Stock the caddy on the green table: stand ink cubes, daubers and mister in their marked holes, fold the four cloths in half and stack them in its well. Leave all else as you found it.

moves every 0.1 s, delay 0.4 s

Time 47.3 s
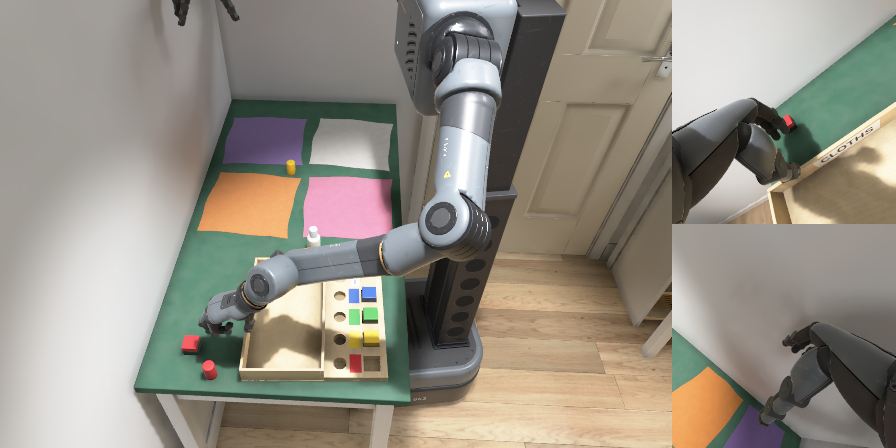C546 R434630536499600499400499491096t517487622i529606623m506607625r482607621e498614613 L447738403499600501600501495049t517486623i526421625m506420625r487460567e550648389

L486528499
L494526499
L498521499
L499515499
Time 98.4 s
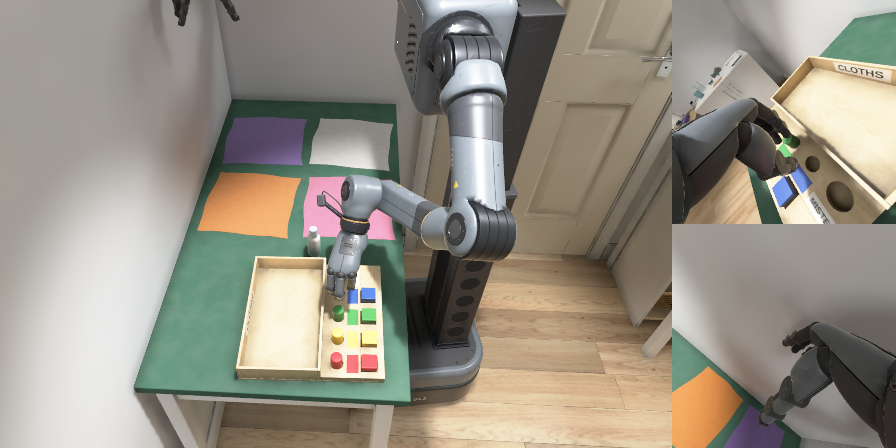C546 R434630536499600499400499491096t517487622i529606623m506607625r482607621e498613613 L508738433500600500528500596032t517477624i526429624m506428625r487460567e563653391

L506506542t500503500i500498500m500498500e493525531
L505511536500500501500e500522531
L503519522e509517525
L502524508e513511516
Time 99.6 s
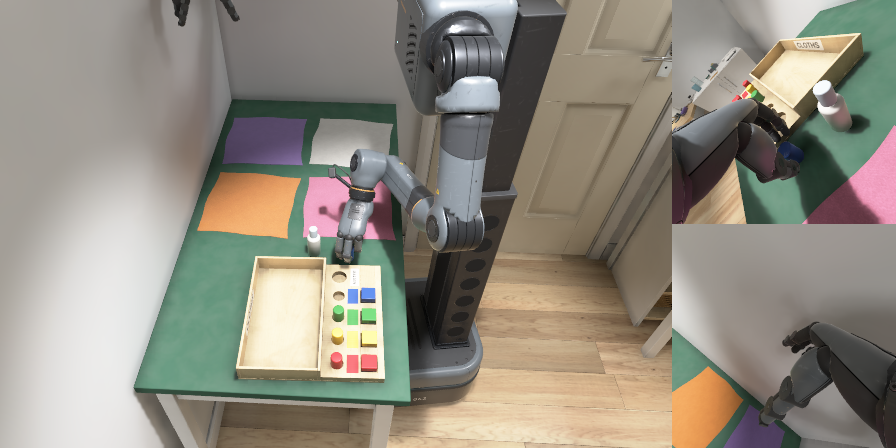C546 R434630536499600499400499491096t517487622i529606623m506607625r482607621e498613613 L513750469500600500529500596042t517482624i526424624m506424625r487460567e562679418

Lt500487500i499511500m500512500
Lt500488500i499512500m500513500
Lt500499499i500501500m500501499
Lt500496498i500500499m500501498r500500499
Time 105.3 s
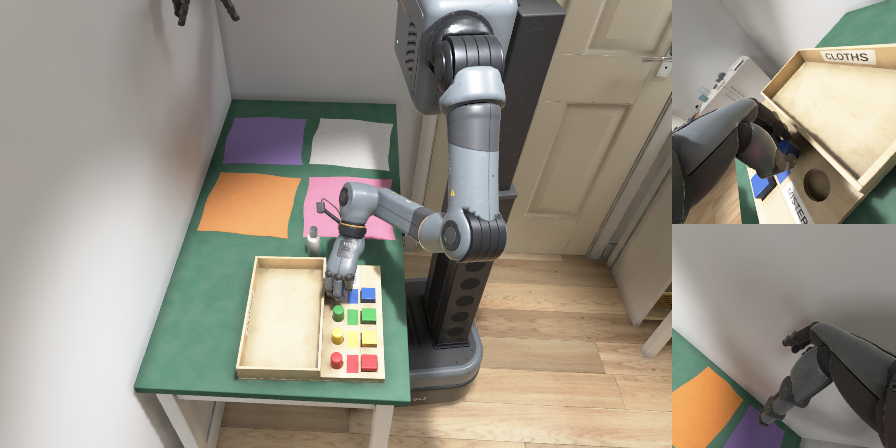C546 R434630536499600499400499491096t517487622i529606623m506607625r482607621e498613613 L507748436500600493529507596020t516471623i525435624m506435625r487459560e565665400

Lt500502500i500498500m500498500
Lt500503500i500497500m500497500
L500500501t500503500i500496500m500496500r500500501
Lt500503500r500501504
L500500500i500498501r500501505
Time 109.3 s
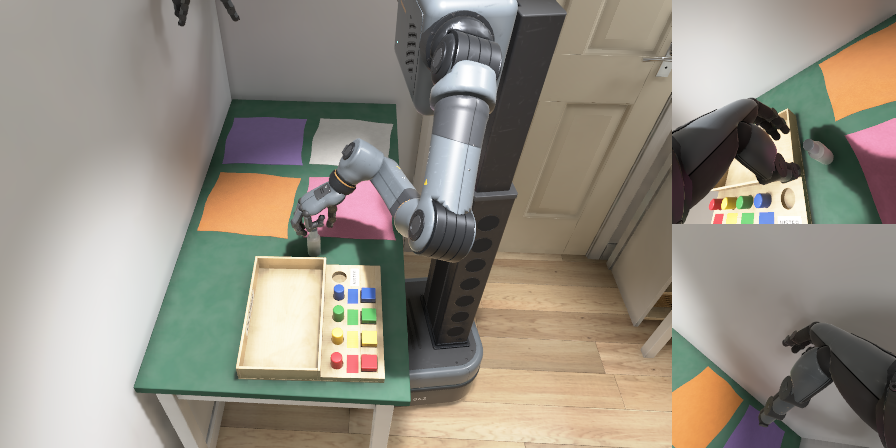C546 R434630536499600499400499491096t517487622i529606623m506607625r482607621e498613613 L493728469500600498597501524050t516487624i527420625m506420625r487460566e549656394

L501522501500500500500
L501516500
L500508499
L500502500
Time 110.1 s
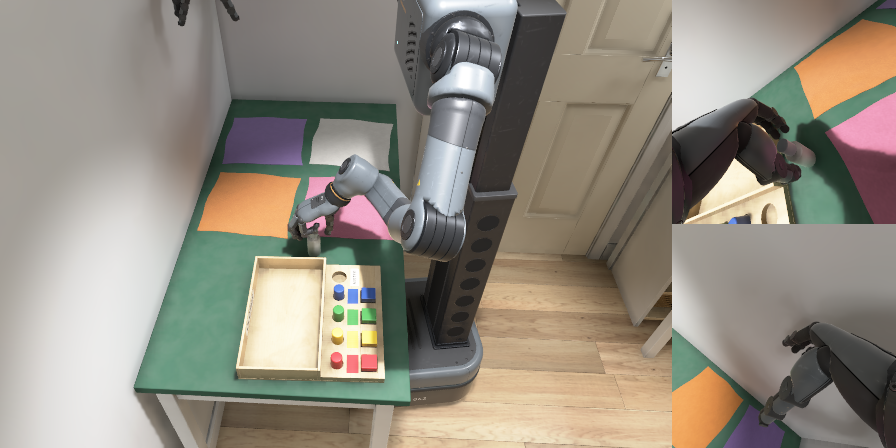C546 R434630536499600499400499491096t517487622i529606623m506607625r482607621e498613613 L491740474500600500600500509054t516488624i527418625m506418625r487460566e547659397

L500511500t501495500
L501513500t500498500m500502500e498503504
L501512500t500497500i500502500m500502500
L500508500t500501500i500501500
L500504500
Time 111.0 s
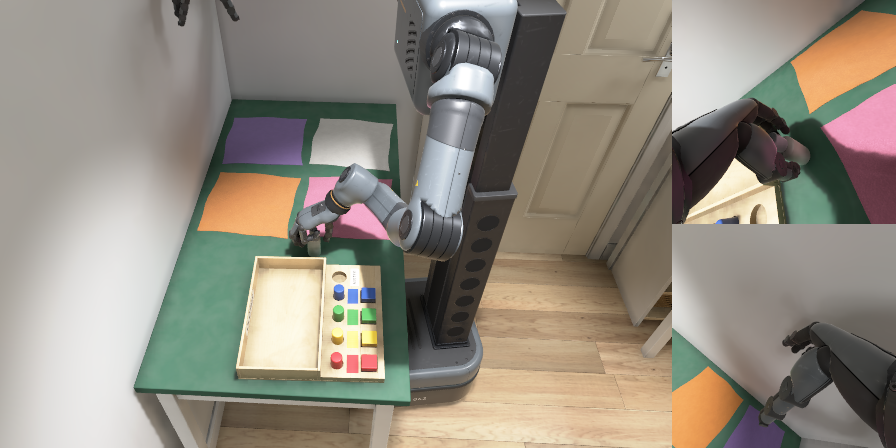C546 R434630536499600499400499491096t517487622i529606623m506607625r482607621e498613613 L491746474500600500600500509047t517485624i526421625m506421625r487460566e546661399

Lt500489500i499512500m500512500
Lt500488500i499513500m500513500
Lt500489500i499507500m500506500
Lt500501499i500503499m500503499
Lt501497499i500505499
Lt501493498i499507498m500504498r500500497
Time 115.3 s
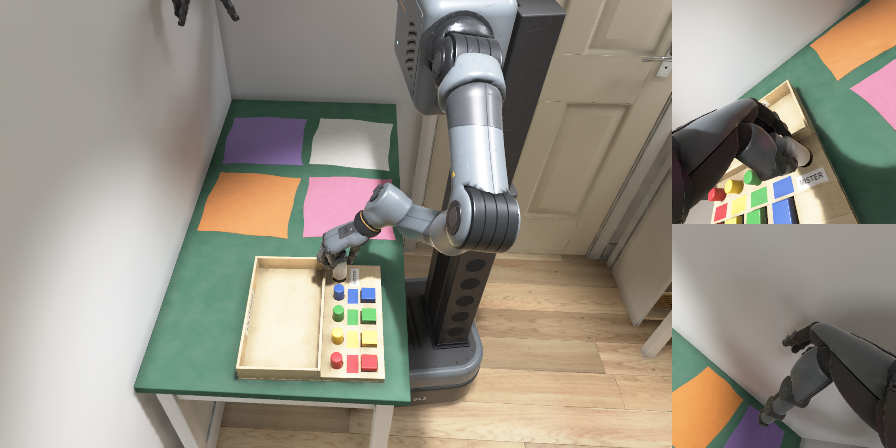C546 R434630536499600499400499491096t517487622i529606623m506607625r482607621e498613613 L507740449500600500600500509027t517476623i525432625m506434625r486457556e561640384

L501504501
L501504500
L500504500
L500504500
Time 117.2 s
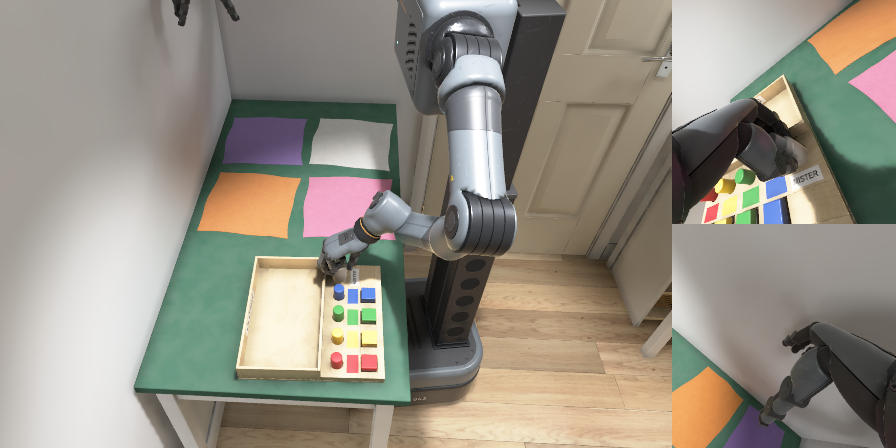C546 R434630536499600499400499491096t517487622i529606623m506607625r482607621e498613613 L507745449500600500600500509029t516478624i525431625m506433625r486457556e561644386

Lt500504500i501494500r500503506
Lt500501500i500496499r500502507
Lr500501506
Lr500500504
Lr500500503
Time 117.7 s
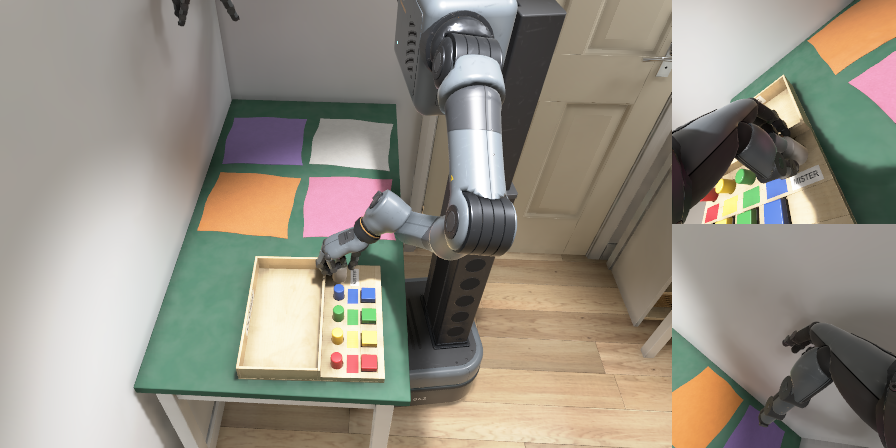C546 R434630536499600499400499491096t517487622i529606623m506607625r482607621e498613613 L507745449500600500600500509037t516481624i526427625m506429625r486457557e561643385

L500499500t500501500m500499500
L500495500
L500489500t500502500i500499500m500498500
L500482500e498487495
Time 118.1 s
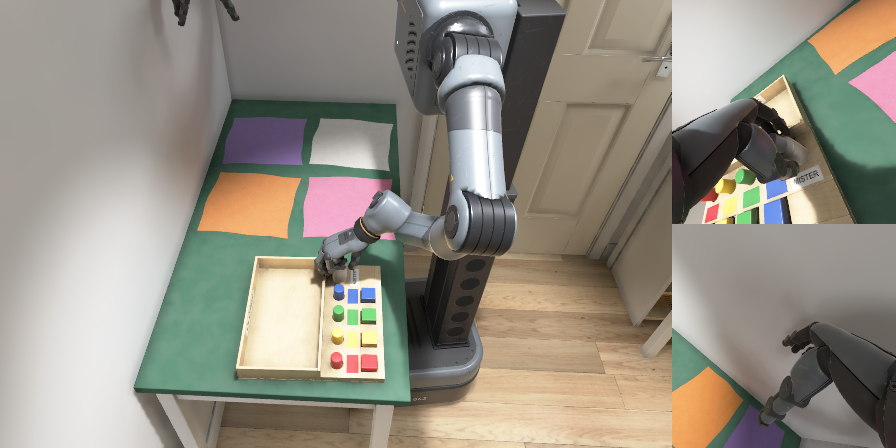C546 R434630536499600499400499491096t517487622i529606623m506607625r482607621e498613613 L507745449500600500600500509042t516482623i526423624m506424625r487460565e561643385

L500477500t501503500i500498500m500498500
L500471500
L500468500t500502500i500498500m500498500
L500470500t500502500i500498500m500498500
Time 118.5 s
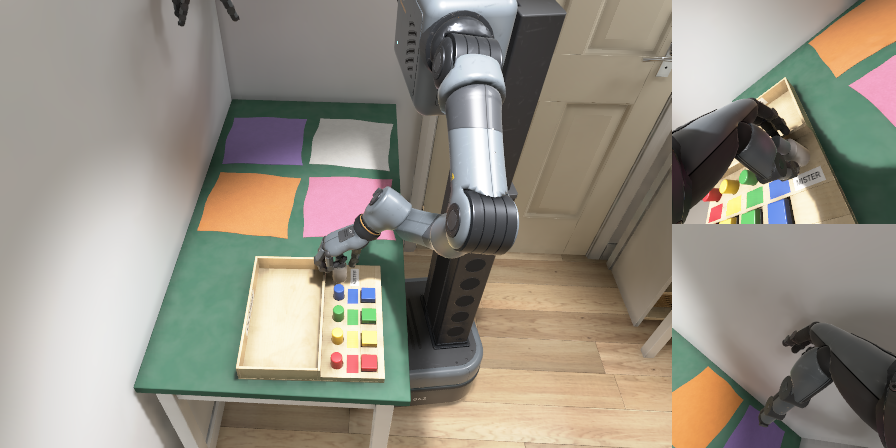C546 R434630536499600499400499491096t517487622i529606623m506607625r482607621e498613613 L507741450500600500600500509044t516484623i526423624m506423625r487460567e561642385

L500474501i500498500m500498500
L500480501
L499487500
L499493499
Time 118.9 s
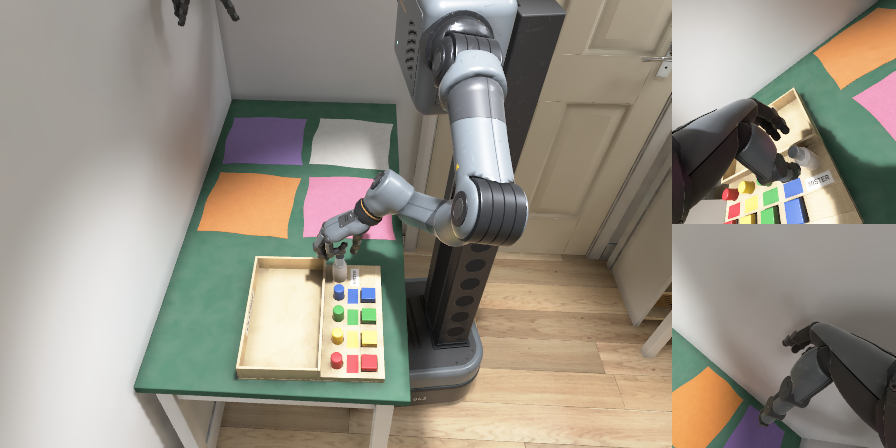C546 R434630536499600499400499491096t517487622i529606623m506607625r482607621e498613613 L507729449500600500600500509049t517486624i526421624m506421625r487460567e562634382

L500498500
hold
hold
B499500500
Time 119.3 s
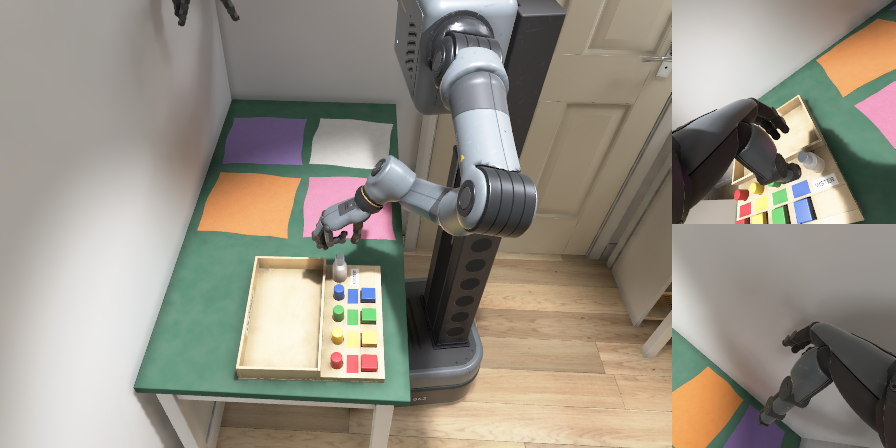C546 R434630536499600499400499491096t517487622i529606623m506607625r482607621e498613613 L507721450500600500600500509051t517487624i527420624m506419625r487460567e563627381

B493500500
B481500500
B467500500
B456500500
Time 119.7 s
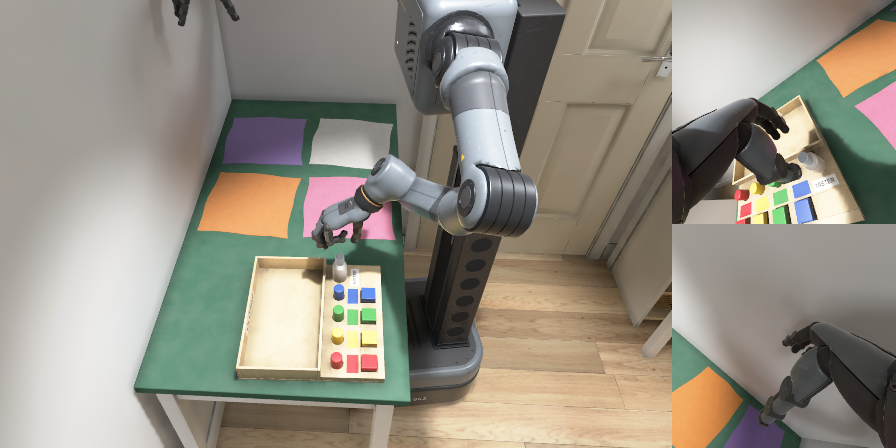C546 R434630536499600499400499491096t517487622i529606623m506607625r482607621e498613613 L507721450500600500600500509051t517487624i527420624m506419625r487460567e563627380

B447500500
B441500499
B438500499
B440500499
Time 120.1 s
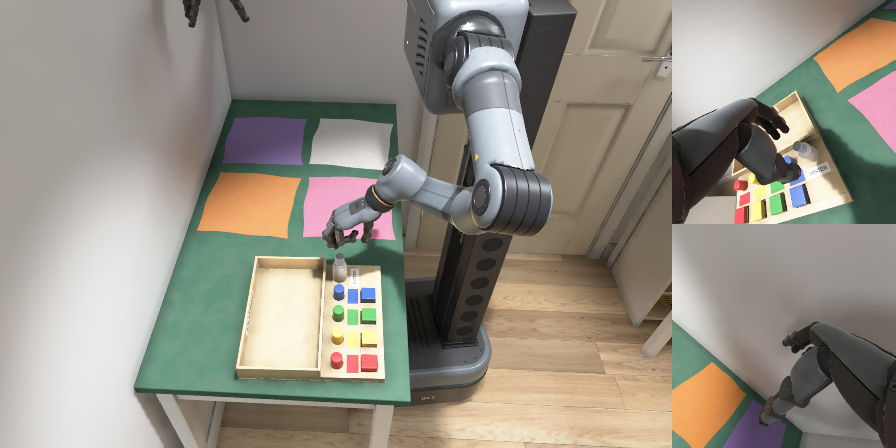C546 R442631537500600499400500491096t517487622i529606623m506607625r482607621e505613614 L516721450500600500600500509051t517487624i527419624m506419625r487460567e570627381

B443500499
B452500499
B461500499
B474500500
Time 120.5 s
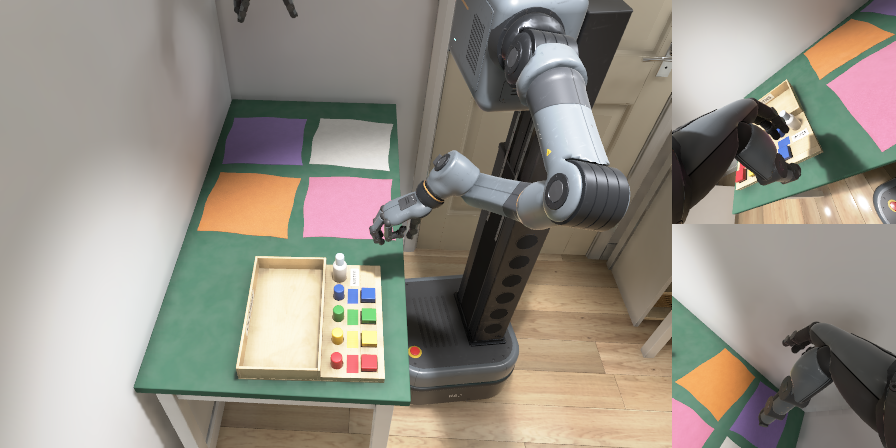C546 R470630540499600499400499491096t517487622i529606623m506607625r482607621e530613616 L543721453500600500600500509051t517487624i527419624m506419625r487460567e594627383

B487500500
hold
hold
hold
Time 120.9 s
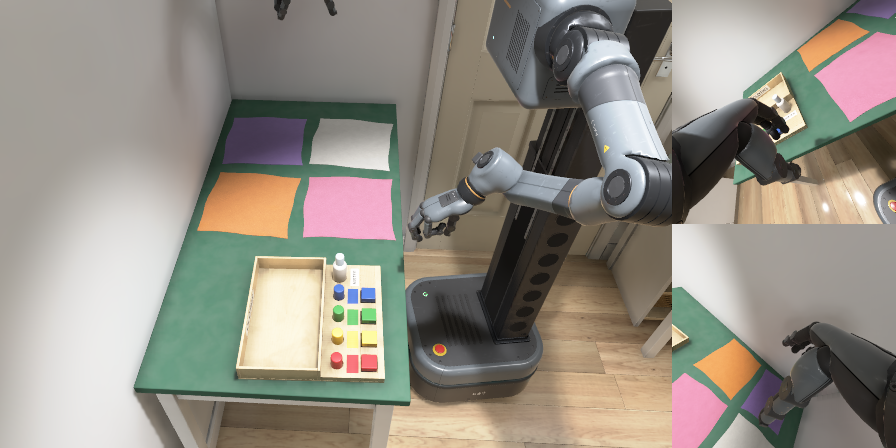C546 R491629542499600499400499491096t517487622i529606623m506607625r482607621e552613619 L563721455499600500600501509051t517487624i527419624m506419625r487460567e616627385

hold
hold
hold
hold
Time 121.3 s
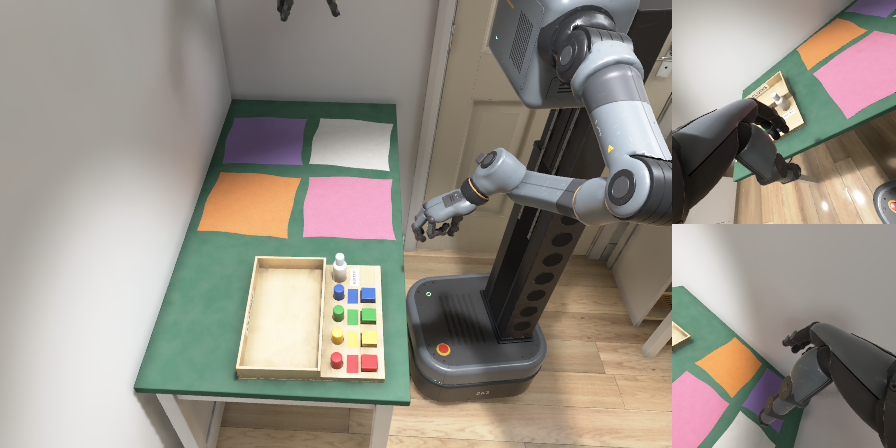C546 R491630542499600499400499491096t517487622i529606623m506607625r482607621e555613619 L564721455500600500600500509051t517487624i527419624m506419625r487460567e619627386

hold
hold
hold
R502499499499500500500
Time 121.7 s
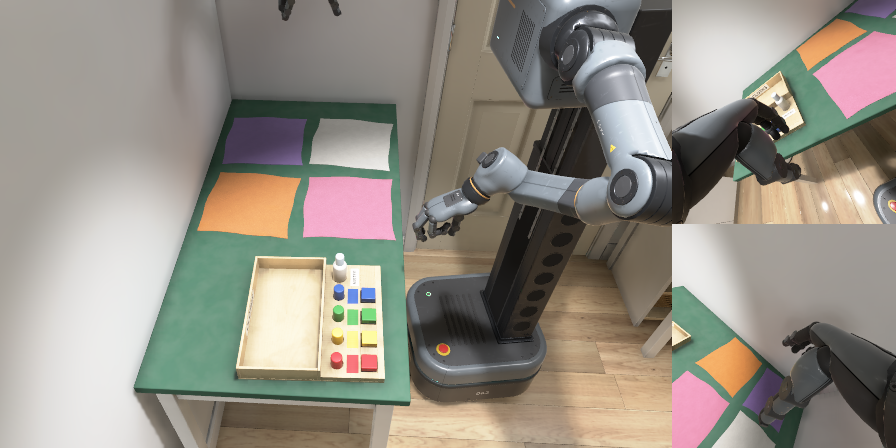C546 R492630542499600499400499491096t517487622i529606623m506607625r482607621e555613619 L565721455499600500600501509051t517487624i527419624m506419625r487460567e619627386

R503500496497500499500
R503503492494501498500
R504505486490502496500
R506505481486503494500e499506498
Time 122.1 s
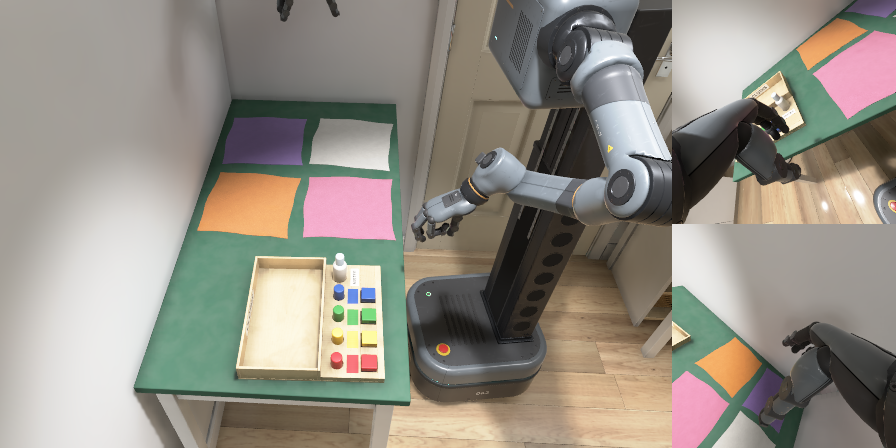C546 R491630542500600499400499491096t517487622i529606623m506607625r482607621e555613619 L564721455500600500600500509051t517487624i527419624m506419625r487460567e619627386

R508504476483504492500
R511503472479506489500
R513501469475507486500e499515497
R514499467472509483500e500516497
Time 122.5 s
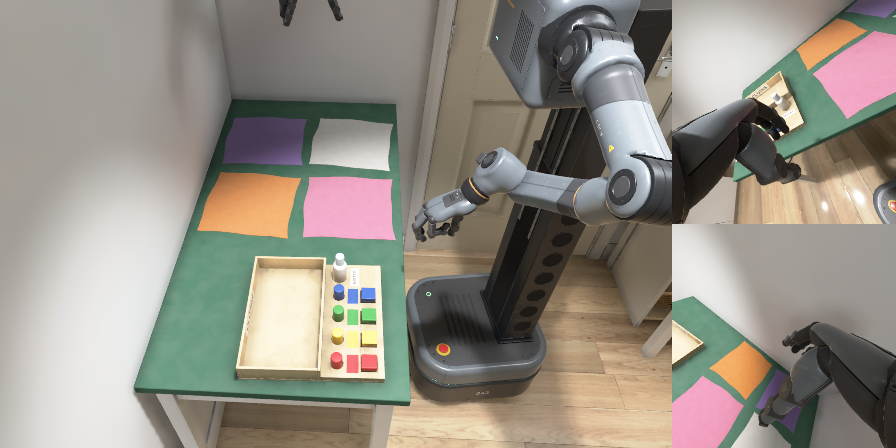C546 R493631537504599488400503493096t517487622i529606623m506607625r482607621e555615619 L564721455500600500600500509051t517487624i527419624m506419625r487460567e619627386

R515494465469511480500e500520495
R515489466467513476500e502522496
R514484468465514471500e503525495
R510478471463515466500e504527494
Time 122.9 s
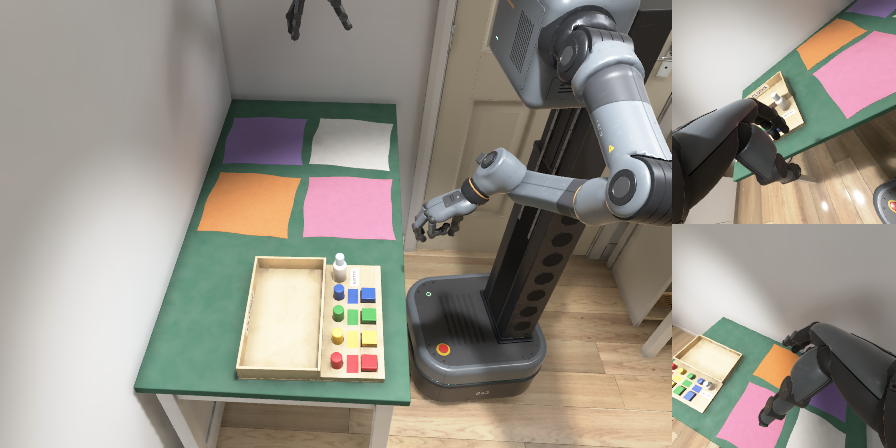C546 R499632523518587455402520499096t517487622i529606623m506607625r482607621e554621617 L564721455500600500600500509051t517487624i527419624m506419625r487460567e619627386

R506473476462516460500e505529493
R500470482461516455500e507531492
R493470489460516451500e510534490
R485472497459515446500e513536489
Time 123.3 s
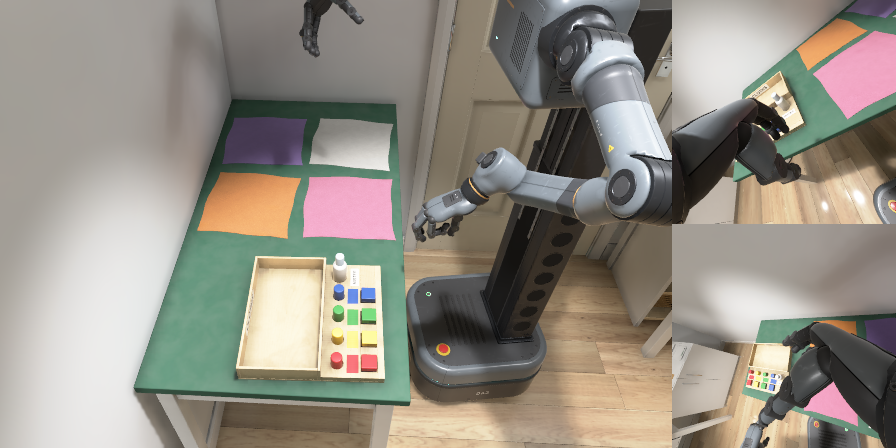C546 R505625507531543415417556498096t517487622i529606623m506607625r482607621e555630615 L564721455500600500600500509051t517487624i527419624m506419625r487460567e619627386

R478477504458514442500e515537487
R472485509456512438500e518539484
R468497513455510435500
R466512515454509433500
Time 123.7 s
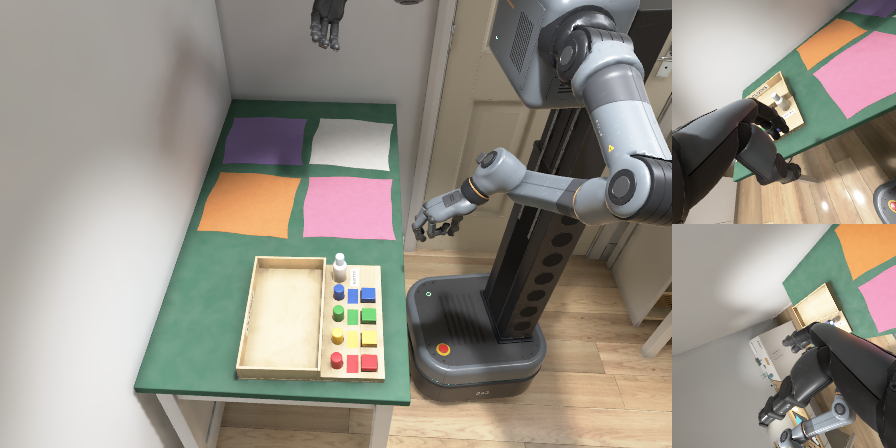C546 R503609500512469406467588467096t517487622i529606623m506607625r482607621e558643611 L564721455500600500600500509051t517487624i527419624m506419625r487460567e619627386

R468526515455508436500
R473537514457509441500
R480545513461509445500
R487551514464510450500
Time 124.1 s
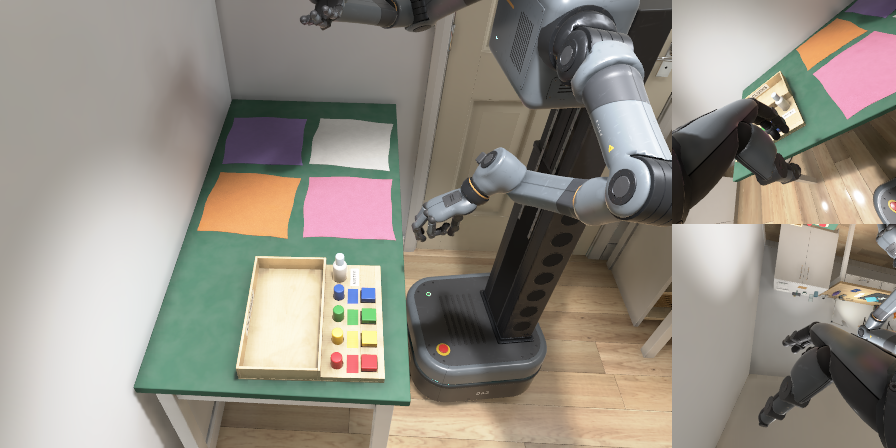C546 R488604506446436445529547417096t517487622i529606623m506607625r482607621e565659605 L564721455500600500600500509051t517487624i527419624m506419625r487460567e619627386

R492556515467512453500
R499558516471514456500e528517484
R506560518475515458500e526512489
R512559520478517462500e525510492
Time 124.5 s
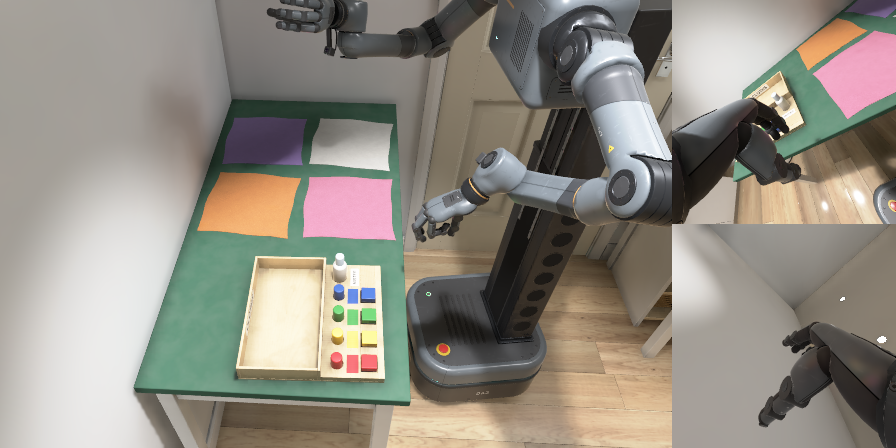C546 R475623514403484484521462410096t517487622i529606623m506607625r482607621e577673596 L564721455500600500600500509051t517487624i527419624m506419625r487460567e619627386

R517558520482517465500e524508493
R522556519485517467500e523507494
R527551518487517469500e521505495
R530546517490516471500e519504497
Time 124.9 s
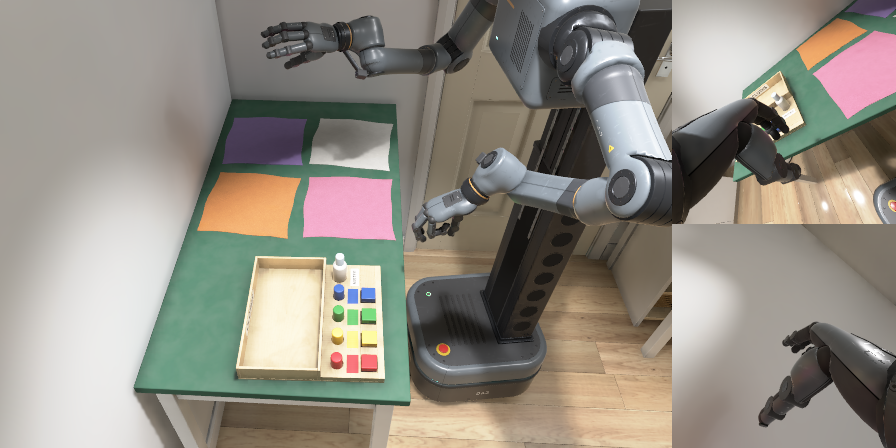C546 R476651522410544498467431436096t517487622i529606623m506607625r482607621e589681589 L564721455500600500600500509051t517487624i527419624m506419625r487460567e619627386

R532542516492515473500e517503497
R533537514493514476500e516502497
R532532512495513479500e515502498
R531527510496512481500e512501498
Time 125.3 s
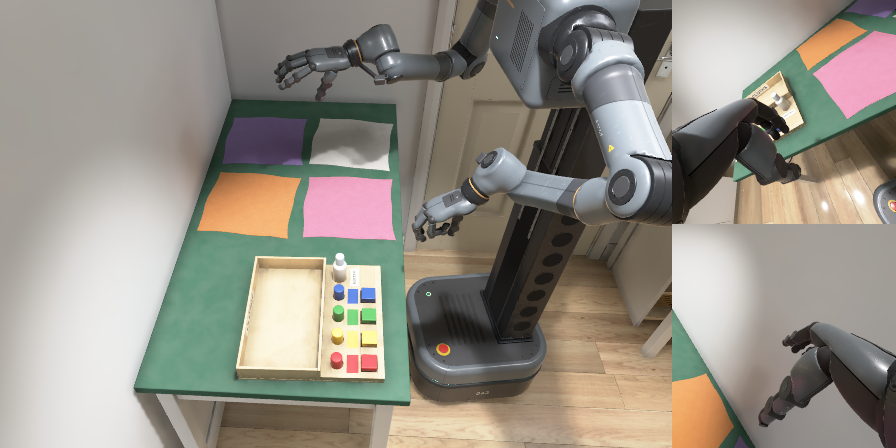C546 R485673530437578503427443462096t517487622i529606623m506607625r482607621e599684586 L564721455500600500600500509051t517487624i527419624m506419625r487460567e619627386

R529522509497511482500e510501497
R526519507497509485500e509501497
R522515505498507488500e508501498
R518510504499506490500e506500498
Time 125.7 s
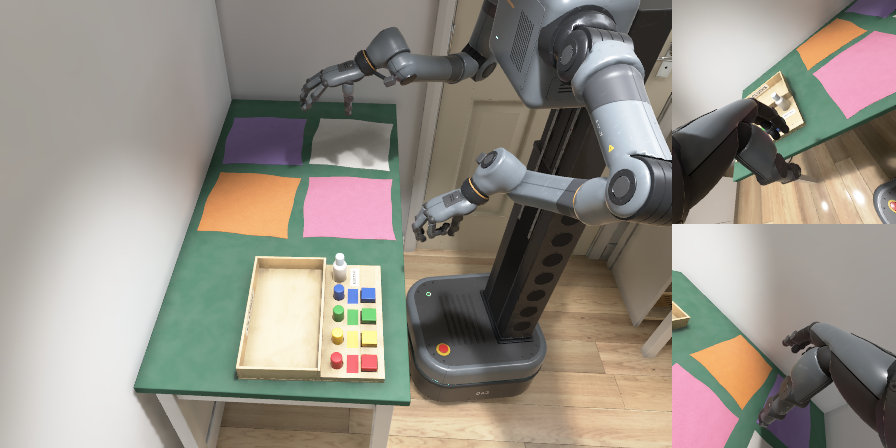C546 R503692536473596502404474488096t517487622i529606623m506607625r482607621e607685585 L564721455500600500600500509051t517487624i527419624m506419625r487460567e619627386

R513507503499504493500e503500499
R508505502500502495500e502500500
R504502502
hold
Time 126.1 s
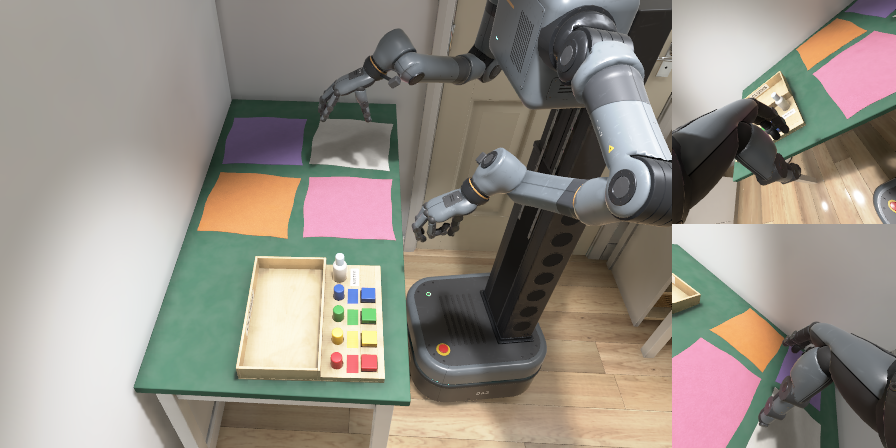C546 R514700539494600500400494502096t517487622i529606623m506607625r482607621e612685585 L564721455500600500600500509051t517487624i527419624m506419625r487460567e619627386

R500500500
hold
hold
Lt500501500i500498501
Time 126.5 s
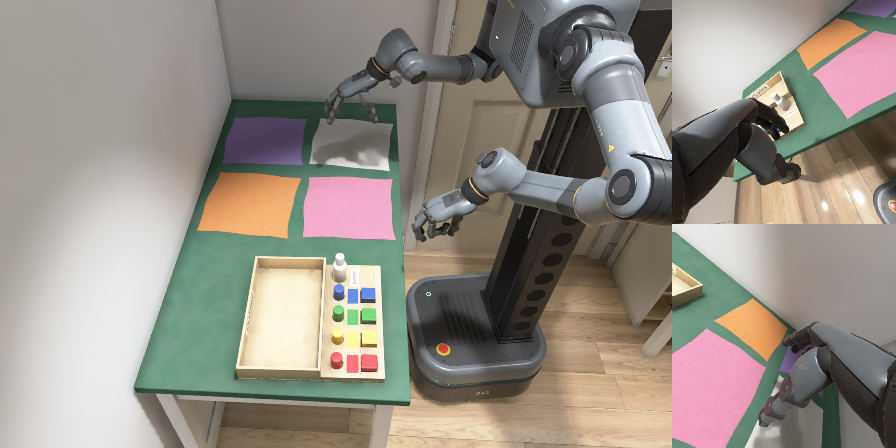C546 R518701540500600500400500505096t517487622i529606623m506607625r482607621e613685584 L564721455500600500600500509051t517487624i527419624m506419625r487460567e619627386

Lt500507501i501491502m500495501r500501506
Lt500516500i501486501m500486501r501499526
Lt500522499i502480499m500479500r499474550
Lt500519498i501486498m500480499r495437546
Li501490498r495436526
Lm500494499
hold
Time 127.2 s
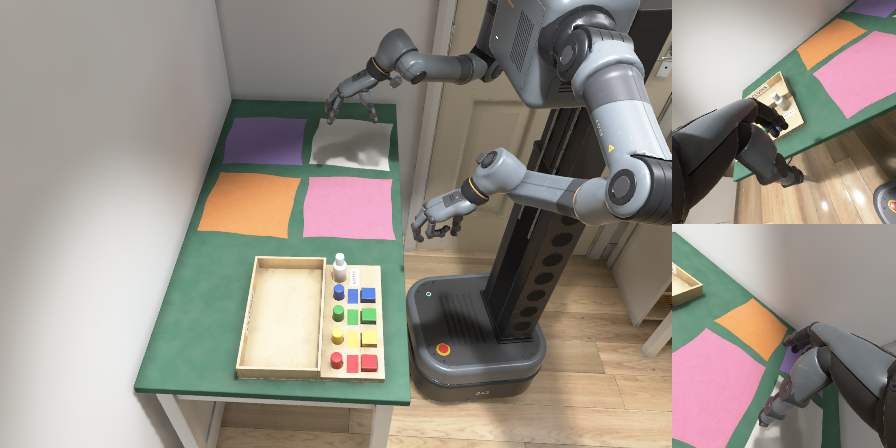C546 R518701540500600500400500505096t517487622i529606623m506607625r482607621e613685584 L564721455500600500600500509073t517498624i528408626m506410626r487462584e619627386

Lr500496499
Lr500498499
hold
hold
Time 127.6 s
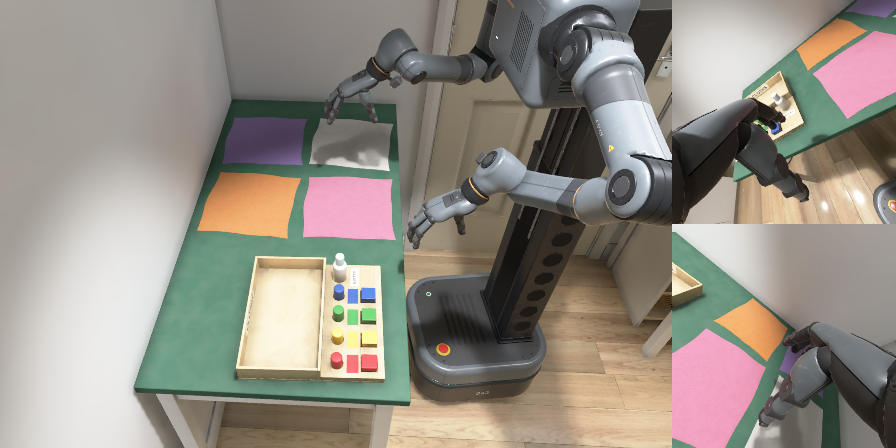C546 R518701540500600500400500505096t517487622i529606623m506607625r482607621e613685584 L564721455500600500600500509096t517512622i529394624m506393625r482396622e619627386

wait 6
R500501500t500501500i500499500m500499500r500499500 L497499503t500498501i500502501m500503500r500502500
Rt500502501i500498501m500498500r500498500 L493499506
R500503500t500505502i500497501m500498500r500498500 L490499509500501500500m500502500r500502500
R499504501t500503501i500497501m500496500r500496500 L486498511t500497501i500502500m500503500r500503500
R499504501r500497500 L482497514500502500500t500495501i500503501
R500505500t500502500i500496500 L479497517t500499500i500501500
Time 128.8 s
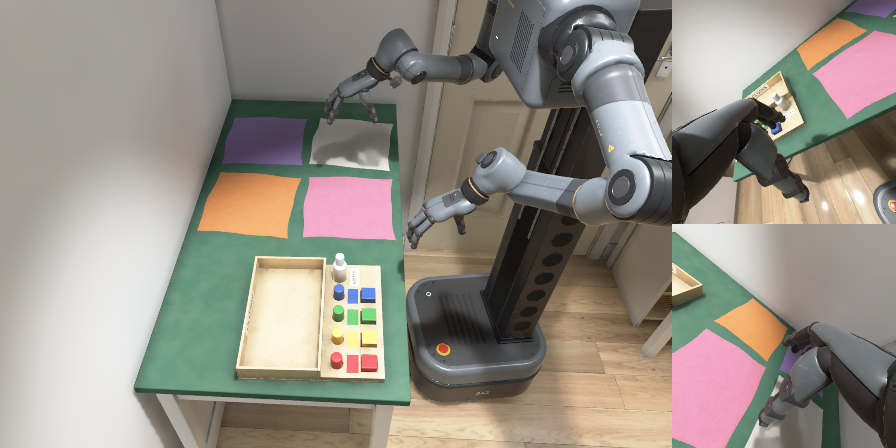C546 R518702540500600500400500505096t517488622i529606624m506607625r482607621e613685584 L564721455500600500600500509096t517513622i529395624m506394625r482394621e619628386

R500506500i500498500r500497500 L477497519500502500500t500497501m500501500r500503500
R499506500t500510502i500494501m500496500r500495500 L476497520t500490502i500503500m500504500r500505500
R499505501t500504500i500497500m500495500 L476496519500502500500t500496500i500497499m500502500r500502500
R500505501t500504501i500498500m500499500r500495500 L476496520t500497499i500498498m500505500r500505500e477515510
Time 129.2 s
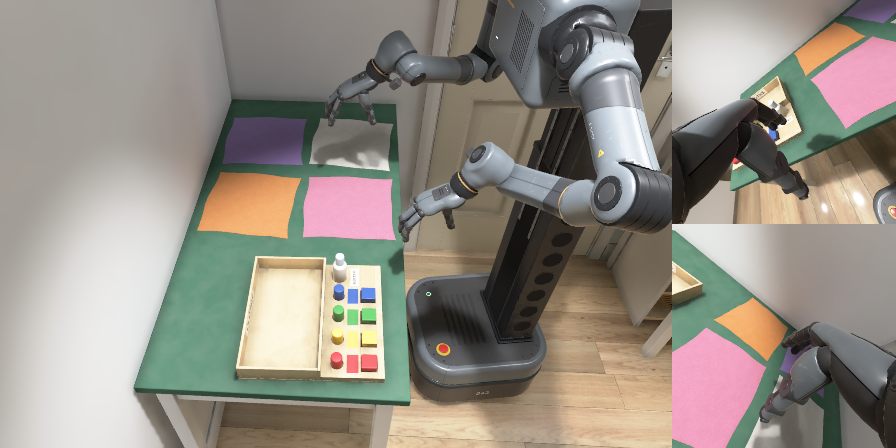C546 R518703540500600500400500505095t517491623i529602625m506603625r482602621e613685584 L558720460500600500600500507094t517509623i528400626m506397624r482397621e615633387

R500506500t500513501i500493501m500497501 L476497520500502501500t500500499i500497498m500505500e476514511
R500506500t500502499i500497499m500495500r500496500 L477497520t500497500i500500498m500505500r500505500
R500506500m500495500r500497500 L476496519500502500500t500498500i500502498m500501500
R499506500t500497499i500499499m500496500r500495500 L476496520500502500500t500490501i500498499m500502500
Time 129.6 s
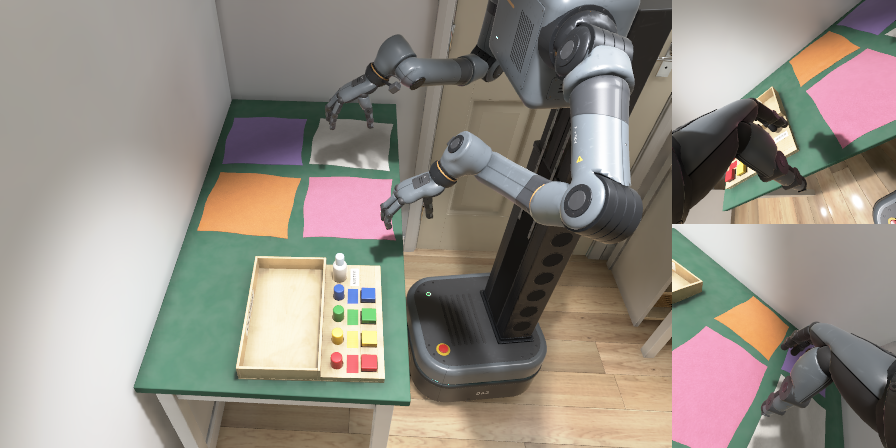C546 R517705540500600500400500505083t517498624i528596625m506599624r483598621e614685585 L548719469500600500600500504082t517501625i528406627m506400624r483401621e607641391

R499506500t500502500i500497500m500495500 L476496520500502500500t500498500i500496499m500502500r500502500
R500506501t500505500i499494500r500495500 L476496520t500496500i500502499m500505500r500505500
R500506501499501500500m500495500 L476496520500502500500t500498499i499509499m500505500r500505500
R500506500t500503500i500497500m500499500r500495500 L477497520i499510499m500505500r500505500e478504516
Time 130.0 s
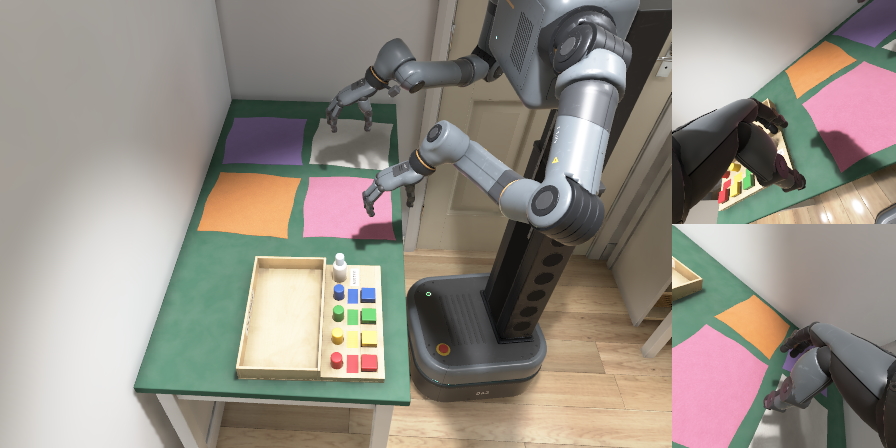C546 R517708540500600500400500505074t517503624i528592625m506595625r483593621e615685585 L537717477500600500600500502078t517500624i528407626m506405624r483406621e597647396

R500505500500500500500t500515499i499491500m500495499 L477497519501502501500t500496500i500505500m500505500r500505500e479502515
R500505500t499504500i500496500m500496500r500496500 L478497518t500496500i499505500m500505500r500505500
R499505500m500495500 L482497515500501500500m500505500r500504500
R499504500t500497500i500501500m500496500r500498500 L485497512500501500500t500493500i500506500m500501500r500503500
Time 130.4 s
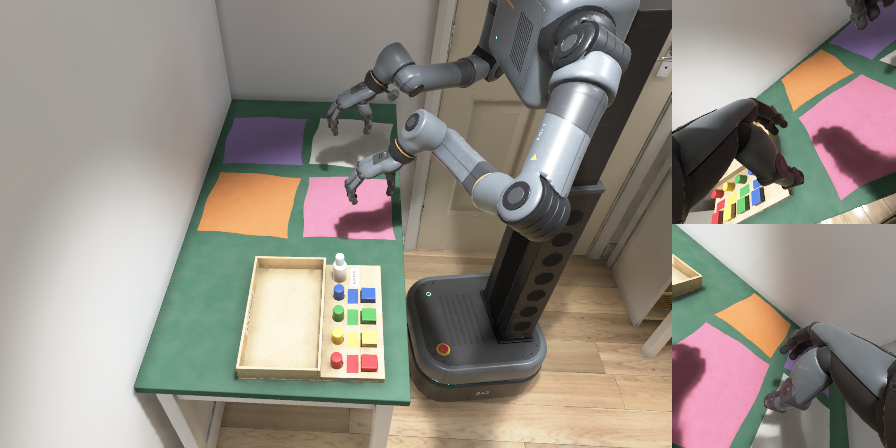C546 R517711540500600500400500505066t517506624i527587624m506590625r484588621e616685585 L527716486501600499600499499069t517495624i528409625m506409624r484410621e587652403

R500502500 L489498509t500499500i500502500m500502500
R501501500r500499500 L492498506500501501500t500495500i500504500m500502500
L496499503t500501500i500499500
R500500500
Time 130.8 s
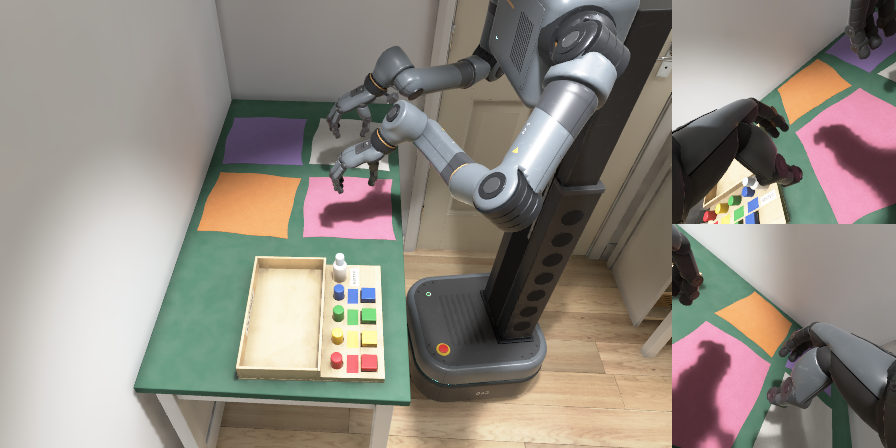C546 R517713540500600500400500505054t517512624i527582624m506585625r484584621e616685585 L518714494500600500600500497058t517491624i527416624m506415624r484416621e579653410

hold
hold
R500500500
R500503500e500503501 L501504500e500502499
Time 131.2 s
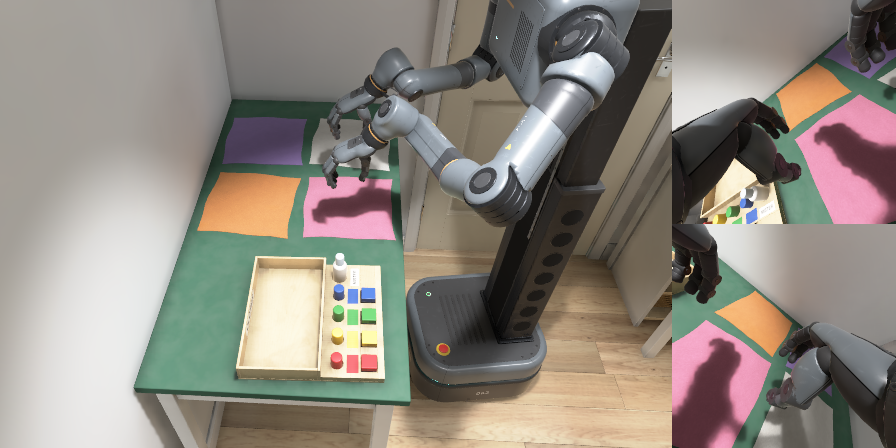C546 R517714540500600500400500505054t517511623i527582624m506582624r484583621e616685585 L514714497500600500600500496052t517487624i527420625m506417624r484417621e576654413

R500510500e500509501 L501510500e500508500
R500516500e500516501 L500516500e500516500
R500522500e500520501 L499521500e500521500
R500526500e501521500 L499526500e501523501
R500524500e501521500 L500524500e501522500
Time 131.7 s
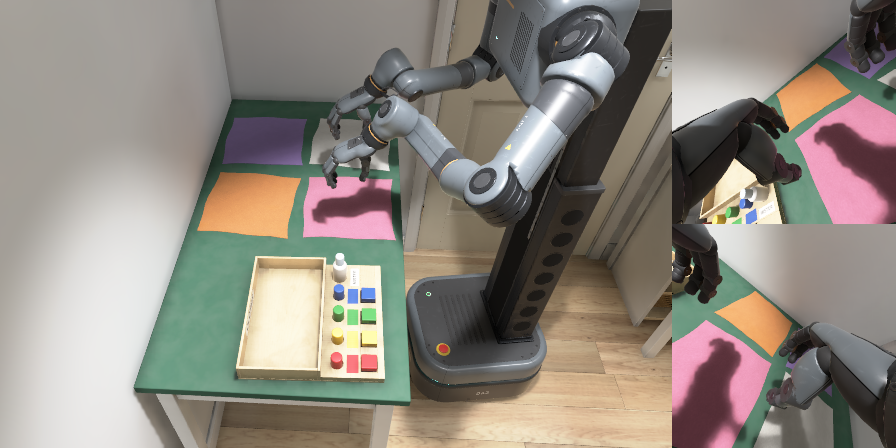C546 R517714540500600500400500505054t517511623i527582624m506582624r484582621e616685585 L514715497500600500600500496054t517488624i527418625m506418624r484418621e576654413

R500520500e500520500 L501520500e500520500
R500519500e500520500 L500519500e500520500
R500520500e500520500 L500520500e500520500
R500520500e501520500 L500520500e500520500
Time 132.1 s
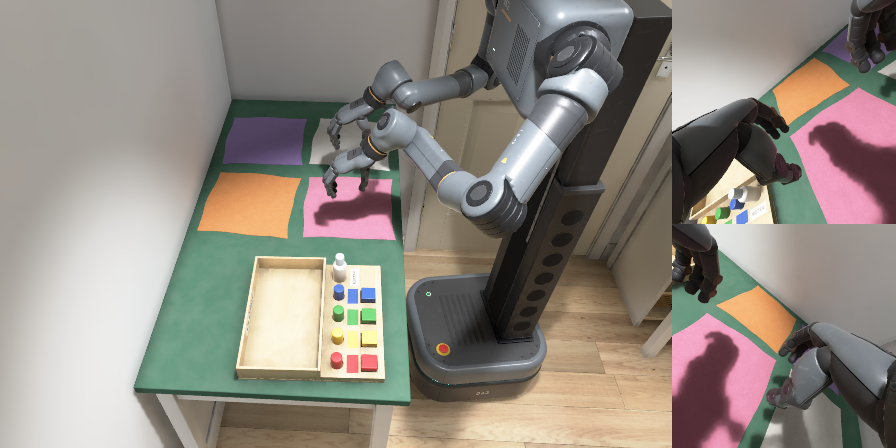C546 R517722540500600500400500505054t517511623i527582624m506582624r484582621e617693586 L514722497500600500600500496054t517488624i527418625m506418624r484418621e576662413

R500519500e501520500 L500519500e500519499
R500520500e500520500 L500520500e500520500
R500520500e500520501 L500520500e500520500
R500518500e500520500 L500518500e500520499
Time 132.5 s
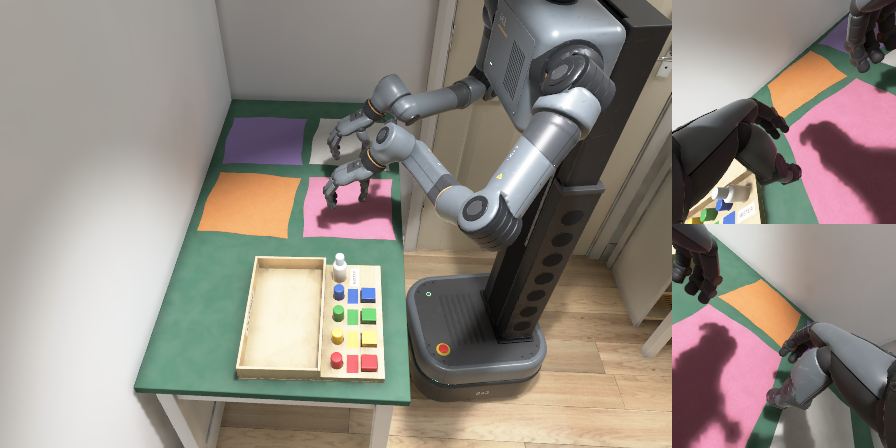C546 R517733540500600500400500505054t517511623i527582624m506582624r484582621e617702586 L514733497500600500600500496054t517488624i527418625m506418624r484418621e576671413

R500519500e500520500 L500519500e500520499
R500517500e500520500 L500517500e500519499
R501512500e499518500 L501512500e499515498
Le499507498
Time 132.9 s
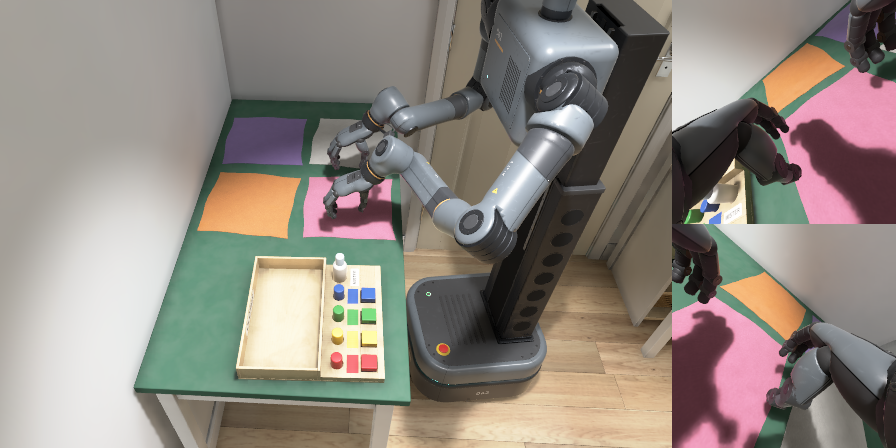C546 R517742540500600500400500505054t517511623i527582624m506582624r484582621e617711586 L514742497500600500600500496054t517488624i527418625m506418624r484418621e576680413

hold
hold
R500501500
hold
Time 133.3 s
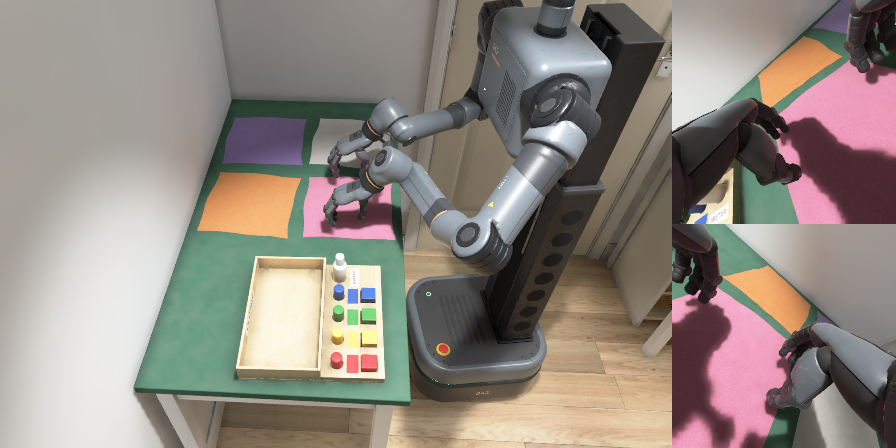C546 R517749540500600500400500505054t517511623i527582624m506582624r484582621e616719586 L514749497500600500600500496054t517488624i527418625m506418624r484418621e576688413

hold
R500502500 L500502500
R500504500 L500504500500500499500
R501507500 L500506500
R501509500 L500507500
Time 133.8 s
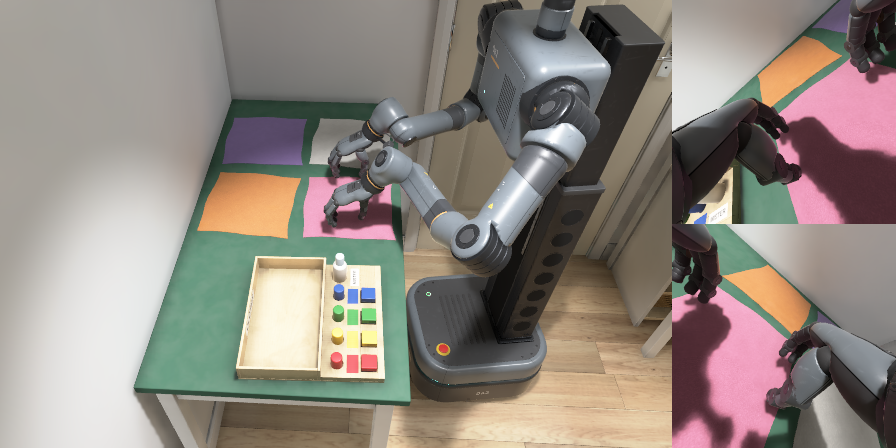C546 R517749540500600500400500505054t517511623i527582624m506582624r484582621e616720586 L514749497500600500600500496054t517488624i527418625m506418624r484418621e576688413

R501511500500500499500 L501509500500500499500
R501512499 L501510500
R500511499 L501510500
R500510500500500499500 L501508500
